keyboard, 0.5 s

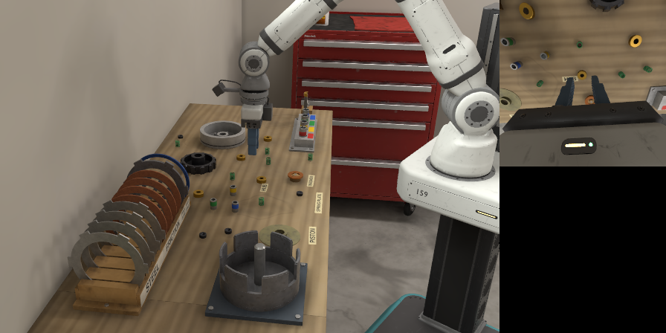R 10 571 1278, 0 100 1, 13 0 99, 31. Base. Camera 666, 0 44 90, 100 0 0

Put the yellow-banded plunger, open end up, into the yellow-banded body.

> a44 f36 s69
